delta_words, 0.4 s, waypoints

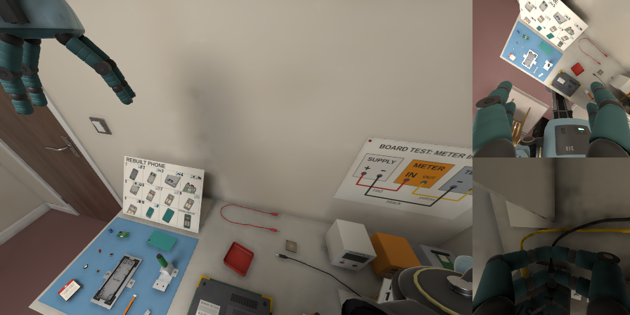R 698 697 119, 27 96 -7, -93 28 24, 0, tips 19 -5 108, 19 6 108, -19 11 108, -19 -10 107. L -256 79 268, 0 100 0, 94 0 34, 112, tips 19 66 131, 19 -66 131, -19 -66 131, -19 66 131. Base. Camera 1543, 0 61 80, 100 0 0

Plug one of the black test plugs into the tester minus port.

R left 1 down 1 near 4 tipnear 1t500507494i500487489m500488491r500511492 L right 1 down 1 away 4 tipaway 0 B500500501
